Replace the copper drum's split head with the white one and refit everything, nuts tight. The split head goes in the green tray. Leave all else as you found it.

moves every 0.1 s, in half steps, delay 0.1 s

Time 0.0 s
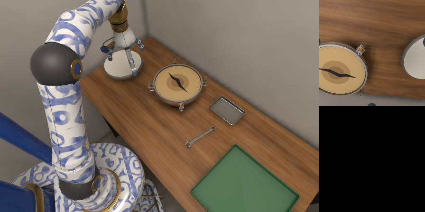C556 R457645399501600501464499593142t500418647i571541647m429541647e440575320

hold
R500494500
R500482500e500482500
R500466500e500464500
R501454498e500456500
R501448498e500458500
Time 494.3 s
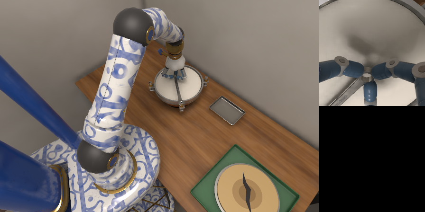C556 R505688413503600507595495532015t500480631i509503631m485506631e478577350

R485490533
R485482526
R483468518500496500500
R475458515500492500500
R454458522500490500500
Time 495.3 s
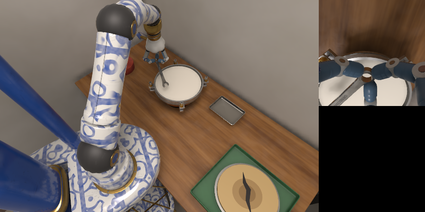C556 R481675430502600508589495545015t500480631i509503631m485506631e467576354

R411496545500486500500
R411502545500486500500i492493494
R416508543500486500500
R422516537500486500500
R444530527502490501500
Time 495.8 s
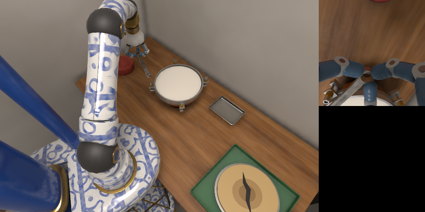C556 R457676442501600507582495556015t500480631i509503631m485506631e457582362

R467544516502494501500
R487544506
R497536501
R501518498
R503504499
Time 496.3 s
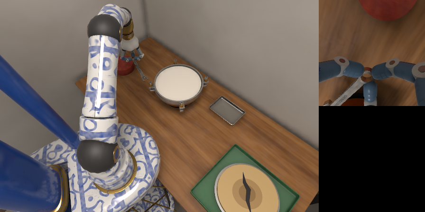C556 R451686445500600508580495560015t500480631i509503631m485506631e454590367

hold
hold
R497506493495494501500
R495510485492488502500
R500510484493488503500
R506506482493490503500
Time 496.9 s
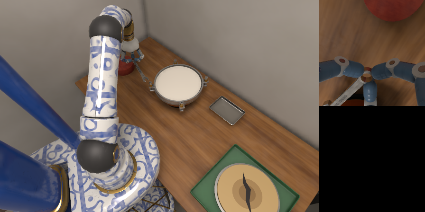C556 R450688443499600504577498564015t500480631i509503631m485506631e455591368

R512502484
R515500483
R516500484
R514500488
hold
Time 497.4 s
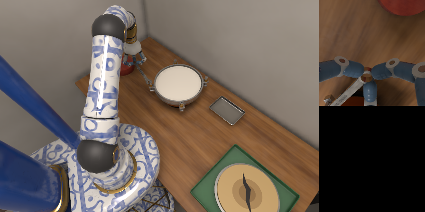C556 R454689439498600502575500567015t500480631i509503631m485506631e458589366

R502498497
hold
hold
R512500507500510500500
R527500514500522500500
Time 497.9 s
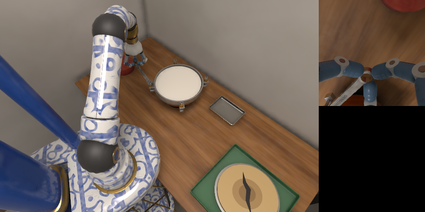C556 R454688438498600502575500567015t500480631i509503631m485506631e458588366

R543498518500532500500
R552498519498540499500
R558500516498544499500
R561500511501546498500
R564500506501546498500
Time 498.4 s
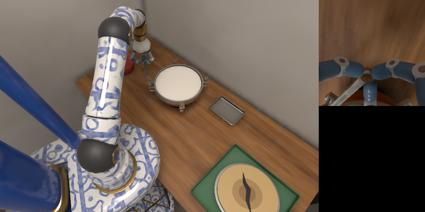C556 R468688443499600503593500536015t500480631i509503631m485506631e462593369

R564498501500546500500
R566500495498546499500
R563500488498546499500
R561500483500546500500i493494494m511485486
R562498479501548498500
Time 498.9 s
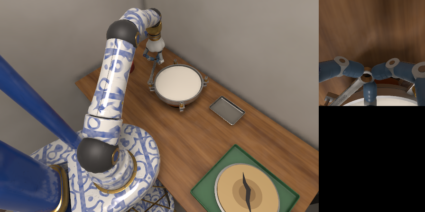C556 R485689442500600503600500491015t500480631i509503631m485506631e467595368

R558498474499546497500
R556498468498546499500
R555498463498546499500
R551498458498546499500
R545500455500546500500
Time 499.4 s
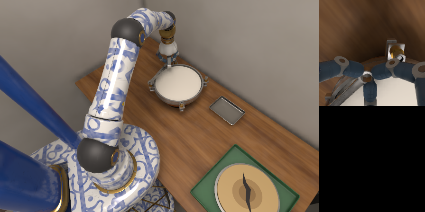C556 R499688435502600503588500453015t500480631i509503631m485506631e470592366

R544498449500546500500
R539498446498546499500
R533498445498546499500
R527500446498542499500
R521498452497536501500
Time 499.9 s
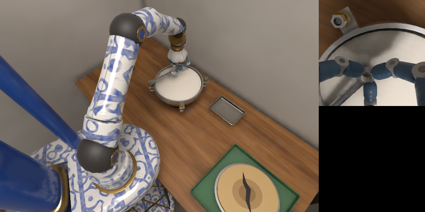C556 R510688420503600503556501417015t500480631i509503631m485506631e471584360

R515498463497528501500
R513500470498518499500
R507498484498510499500
R505498491
hold
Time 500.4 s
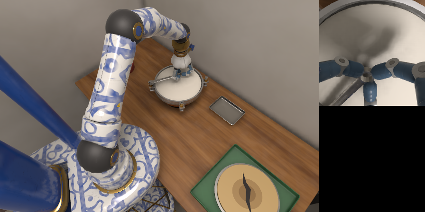C556 R512688413504600502538500408015t500480631i509503631m485506631e471582358

hold
R505500487500506500500e509494493
R509500477500514500500
R507498472499516502500
R507498472498516499500
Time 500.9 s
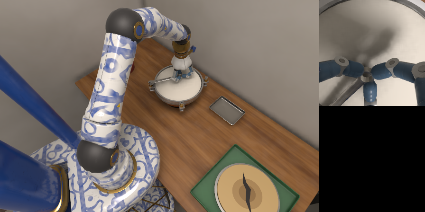C556 R513688410504600502532501405015t500480631i509503631m485506631e471580357

R506500474498516499500
R505498475499516502500
R506498482
R503498490498502499500
hold
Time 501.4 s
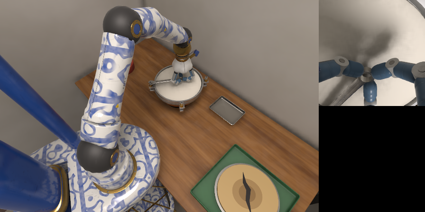C556 R513688406504600501520500402015t500480631i509503631m485506631e470578355

hold
R504500509499490502500
R502500520499482502500
R504500516500486500500
R508500510
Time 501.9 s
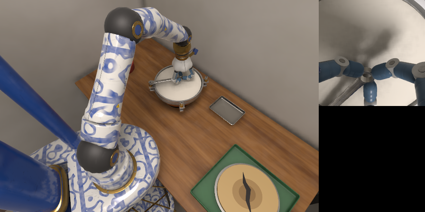C556 R514688408504600501528500404015t500480631i509503631m485506631e471580356

R518498509
R530498513
R531492514
R525480513
R513462505
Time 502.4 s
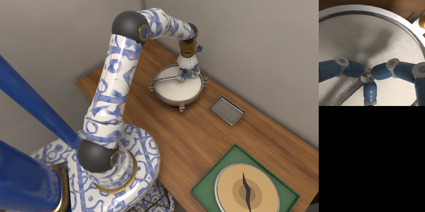C556 R520687411504600501529500404015t500480631i509503631m485506631e474583358

R507450497502498501500
R514448473500494500500
R527460446500490500500
R540478429500488500500
R546492415499486502500
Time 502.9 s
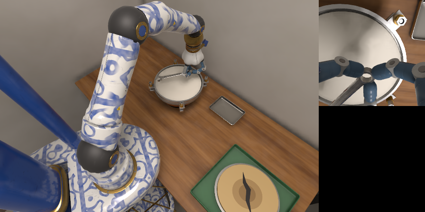C556 R526676401504600502535500406015t500480631i509503631m485506630e476574349

R549506410499486502500
R549514410500486500500
R548522412500484500500
R547530414499484502500
R544540419499486502500
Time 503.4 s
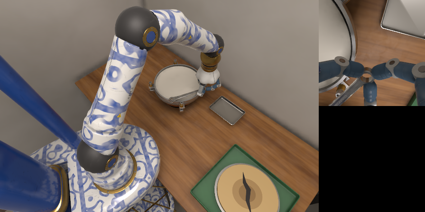C556 R539681377503600502548500412015t500480631i509503631m485506630e484571339

R542550422500486500500
R538562429500486500500
R532570438500486500500
R525580450500486500500
R517584464500486500500
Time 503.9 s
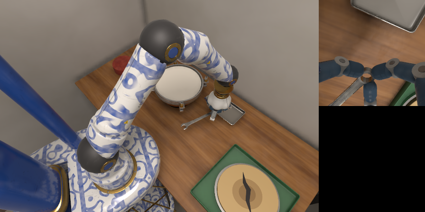C556 R548696359503600502559500419015t500480631i509503631m485506630e495575335

R511578478501488498500
R504568489501492498500
R501554494500496500500
R500538500
R500520500
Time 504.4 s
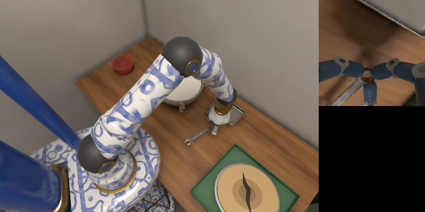C556 R550716355502600502565500424015t500480631i509503631m485506630e506588336

hold
hold
hold
R497514501500498500500
R496528500500496500500
R497530501500496500500
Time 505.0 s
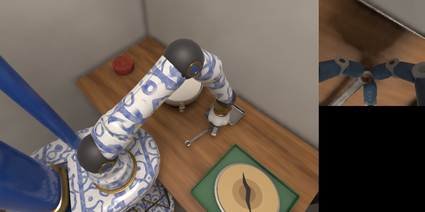C556 R550718355503600502566500425015t500480631i509503631m485506630e507589336

R498524499t500515489i495496496m511491490
R498512499t500505497i498499499m504496497
Rt500499500i501500500m500500501
R500500500t500498500i501500500m499500500
Rt500497500i502501500m498500500
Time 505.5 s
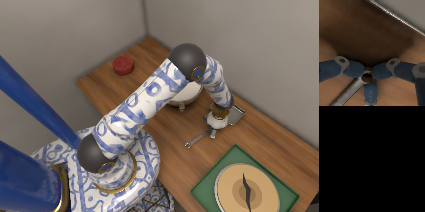C556 R550723355503600502567500426016t500479632i510504632m485507631e509593337

Rt500498500m497501500
Rt500496500i506504500m495503500
Rt500498500i508506500m496504501
Rt500500501i507506501m499503502
Ri505504501
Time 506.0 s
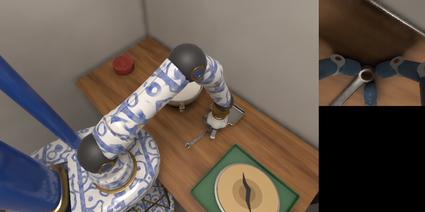C556 R550723355503600502567500426026t500475632i515507632m480510631e509593337

Rm500501501
Rt500501500
hold
hold
R495468497
R491434492t500497500i502502500m498501500
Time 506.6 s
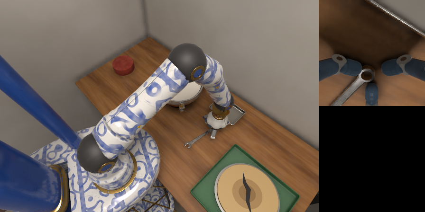C556 R550723355503600502567500426030t500477632i520511633m480512633e509593337

R482412483t500492500i507505500m493504500
R478404475t500489505i512507506m488507506
R472398472t500489507i511506507m489506507
R471398471t500493505
R471400471t500497502
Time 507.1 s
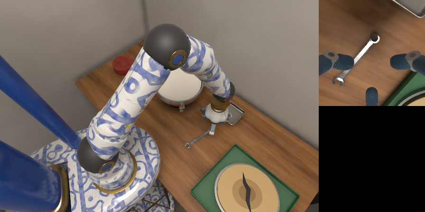C556 R543697350503600503567500426056t500464638i531518638m468518639e497574330

R472406472t500498501
R477420477t500499500
R483440481497498501500t500500499
R492468490t500501500
Rt500500501
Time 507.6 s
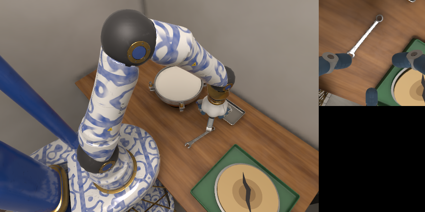C556 R537677343504600503567500426059t500463639i533519640m467519640e482560319

hold
R500500500
hold
hold
hold
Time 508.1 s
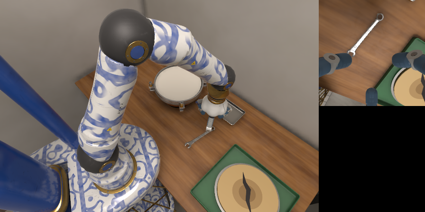C556 R537676343503600503567500426059t500462640i533519640m467519640e481559319

hold
hold
hold
hold
hold
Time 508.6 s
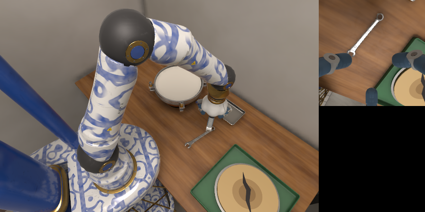C556 R537676343503600502567500426059t500462640i533519640m467519640e481559319

done
